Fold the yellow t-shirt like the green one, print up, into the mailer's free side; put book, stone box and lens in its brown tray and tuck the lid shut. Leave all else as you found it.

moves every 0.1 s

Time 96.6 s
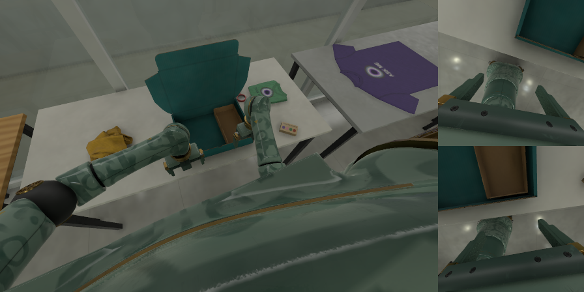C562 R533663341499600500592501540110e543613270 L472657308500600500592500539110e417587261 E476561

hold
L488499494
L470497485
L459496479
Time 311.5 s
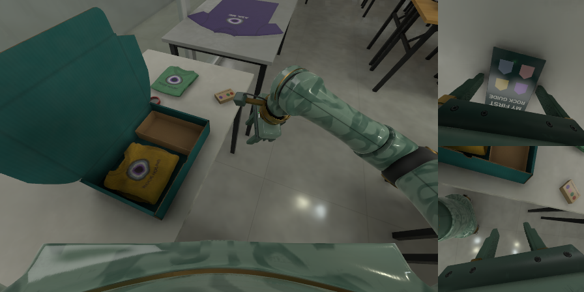C558 R524607326476594525499474597052e600580283 L361644324500600500469500405110e377575254 E500557

L502499500
L502499500
hold
L500499500499500500500
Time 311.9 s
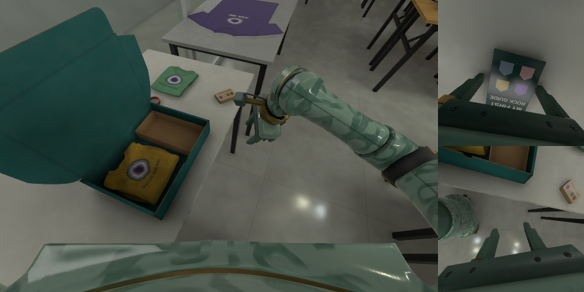C558 R524607326476594525499474597052e600580283 L361644324500600501469501405110e377575254 E500557

L500499500499500500495
hold
L500500499500500500495
hold
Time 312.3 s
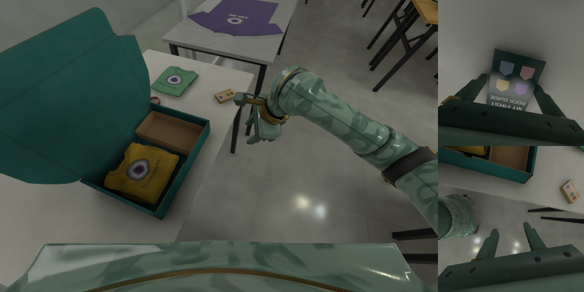C558 R524607326476594525499474597052e600580283 L361644324500600500469500405099e377575255 E500557

L500499499500500500495
hold
L500499500501500500495
hold
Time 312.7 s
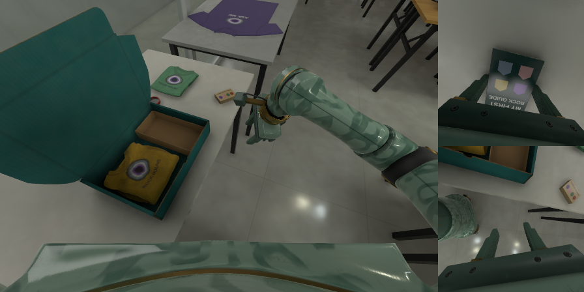C558 R524607326476594525499474597052e600580283 L361644324500600500469500405090e377575254 E500557

L500500500500500500495
hold
hold
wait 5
L500495499
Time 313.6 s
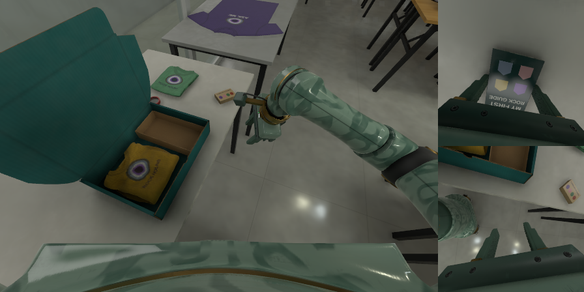C558 R524607326476594525499474597052e600580283 L361644324500600500469500405089e377575254 E500557

L501490499
L500487500500501500500
L499485499
L497479497
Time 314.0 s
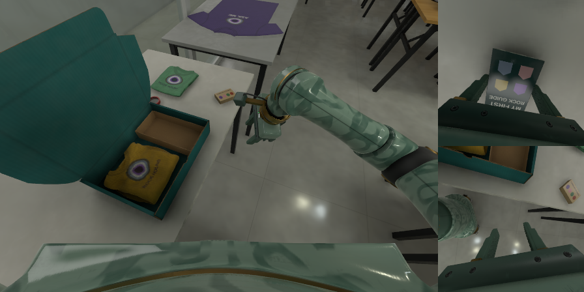C558 R524607326476594525499474597052e600580283 L361639324500600500468500405089e375573253 E500557

L496473494
L494469493
L494469492
L494469493
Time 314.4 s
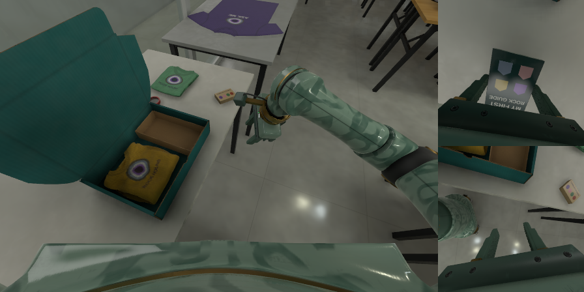C558 R524607326476594525499474597052e600580283 L359626321500600500468500405089e371566250 E500557

L495471493
L497482496
L499494498
hold
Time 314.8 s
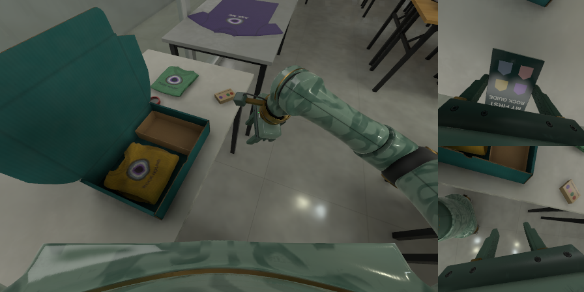C558 R524607326476594525499474597052e600580283 L357618320500600500468500405089e369561248 E500557

hold
hold
L500499500
B501498504
B503494512
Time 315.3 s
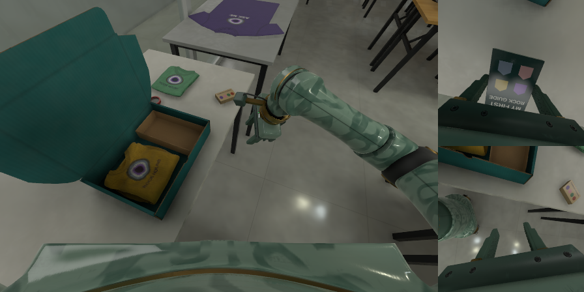C558 R524607326476594525499474597052e600580283 L357618320500600500468500405089e369561248 E500557

B506490520
B509486528
B511482536
B513478544
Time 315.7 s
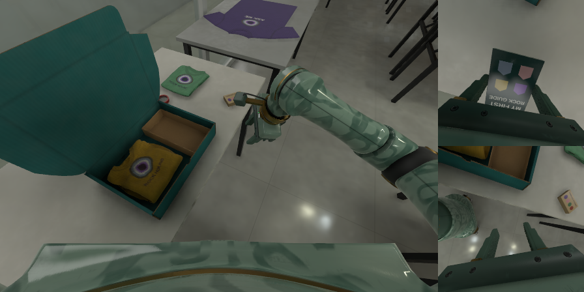C558 R524607326476594525499474597052e600580281 L357619320500600500468500405089e368561249 E500557

B515475551
B517473557
B519470562
B521467567
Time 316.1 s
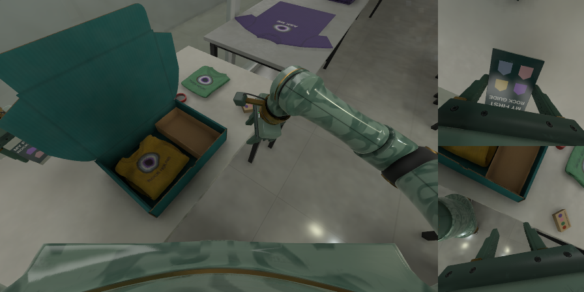C558 R524607326476594525499474597052e600580280 L357619320500600500468500405089e368561250 E500557

B523465572
B524464575
B524463577
B525462579
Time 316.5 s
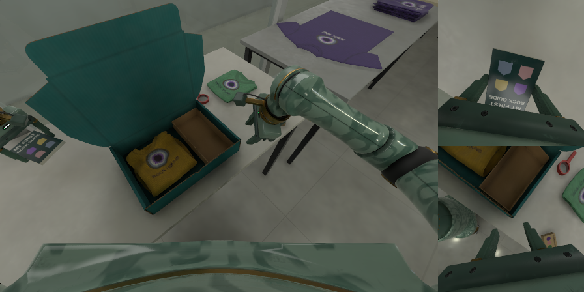C558 R524607326476594525499474597052e599580279 L357618320500600500468500405089e368561251 E500557

B526461581
B526461581
B525461580
B525462578
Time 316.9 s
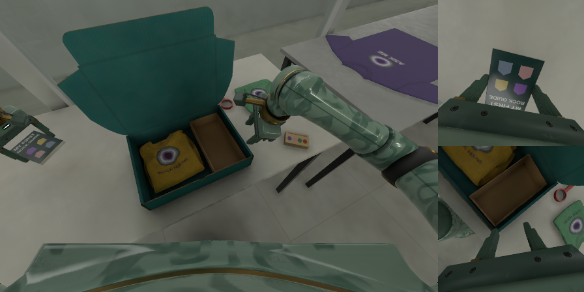C558 R524607326476594525499474597052e599580279 L357618320500600500468500405089e367561251 E500557

B524464576
B523465572
B521467568
B519469563
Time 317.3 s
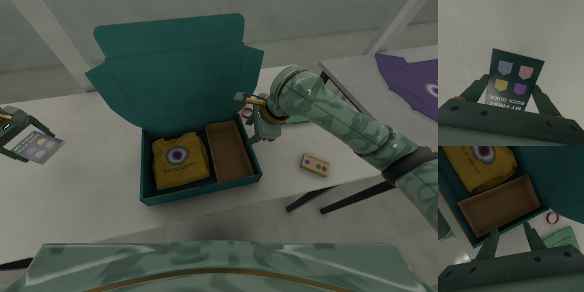C558 R524607326476594525499474597052e599580280 L357618320500600500468500405089e367561250 E500557

B518472558
B516475551
B513478544
B511482537
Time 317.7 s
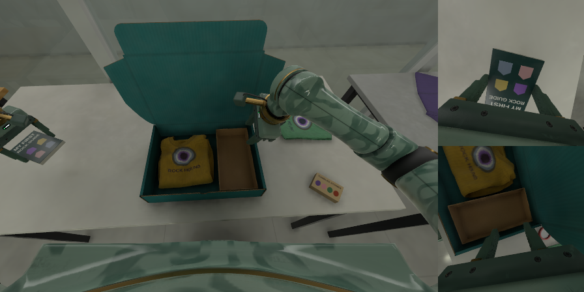C558 R524607326476594525499474597052e599580281 L357618320500600500468500405089e368561249 E500557

B509486530
B506489522
B504493513
B502497505
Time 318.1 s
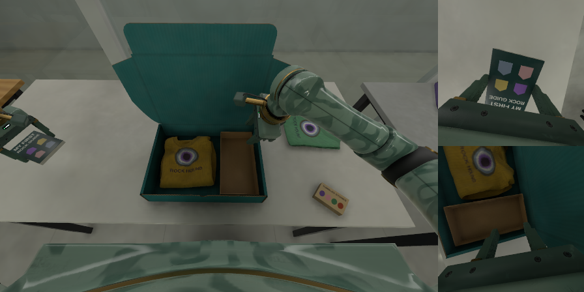C558 R524607326476594525499474597052e599580283 L357618320500600500468500405089e368561248 E500557

hold
hold
hold
hold
R511501494498503500500 L520498497500506500500
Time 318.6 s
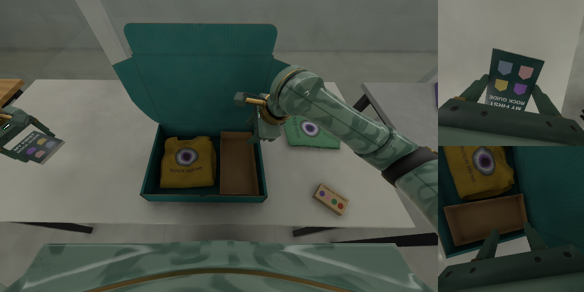C558 R524607326476594525499474597052e600580283 L357618320500600500468500405089e369561248 E500557

R521502489496507499504 L539498495500511500500
R525501487495508499500 L547497493500513500500
R525502487495507499505 L547497494500514500500
R523502487495507498500 L546498494499514499500
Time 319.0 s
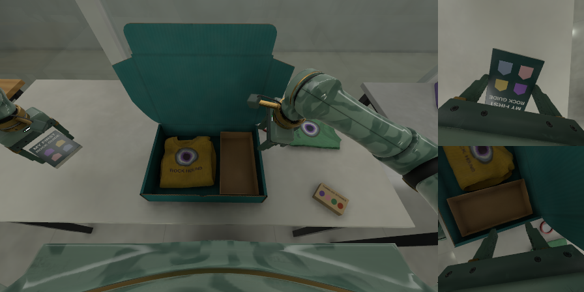C558 R534608321480596521510480598059e608577279 L375618317499600501451500413089e367560245 E500557

R523502487495508498500 L546497494499513499500
R524502488495508499500 L546497494500513499500
R525502487495507499504 L546498493500513500500
R524502487495507499500e516494485 L546498493500513500500
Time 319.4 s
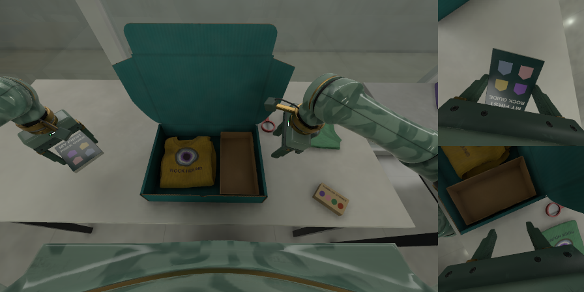C558 R545609315484597516521487597063e616573273 L396617315499600500434500425089e369562247 E500557

R524502488495508499500 L546497494500514499500
R524502487495508498500 L546498494499513499500
R524502487496508498505 L546498494499513500500
R524502487495507499500 L546497494500513500500
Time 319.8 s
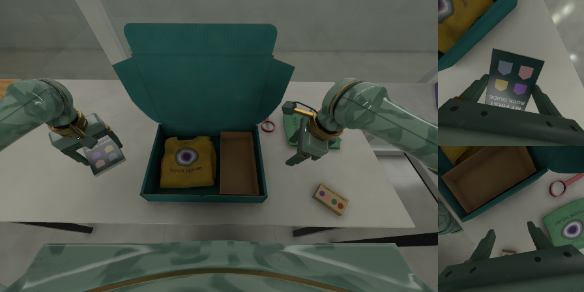C558 R555610310487599511532493594068e623569266 L416616312499600500420500440089e373568254 E500557

R524502487495507499500 L545497494500513499500
R524502487495508498500 L545498494500513499500e519516522
R523503487496508498504 L545498494500513499500
R520505488497506499500 L545500496500511500500
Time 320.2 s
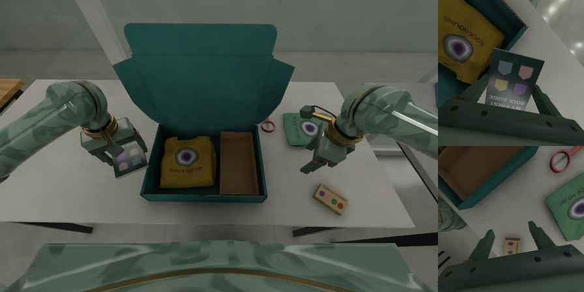C558 R566611304491599506543499590072e630564258 L436615309500600500409500458089e381574264 E500557

R517507488499504500500 L545502497499508500500
R516507489500504500500 L546502497499507499500
R515508488500504500504 L545502497500507499500
R515508488500504500500 L545502497500507499500e533511524
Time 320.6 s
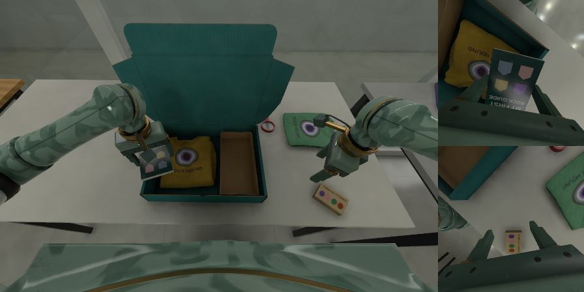C558 R572614300491599505549500587076e634559250 L454616308500600500405500468089e393578276 E500557

R516508488500505500500 L545502498500507500500e535511523
R516508488500505500500 L545502498500507500500
R515508488500504500504 L545502497500506499500
R515507488500504500500 L545502497501507499500
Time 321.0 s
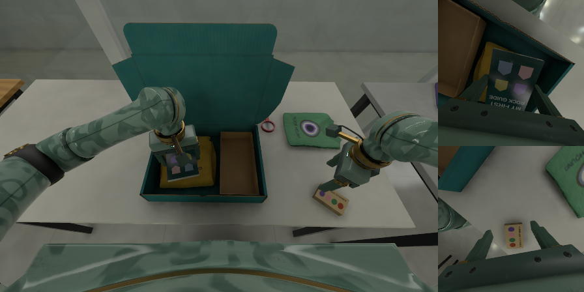C558 R580618294491599506555500583080e638552242 L476617307500600499402500479089e409581286 E500557

R515507488500504500500 L545502497501507499500e541507513
R516508488500504500500 L545502497500507499500e542507510
R516508488500504500503 L545503497500507499500e543505508
R515508489500504500500 L545502498500507500500e541499509
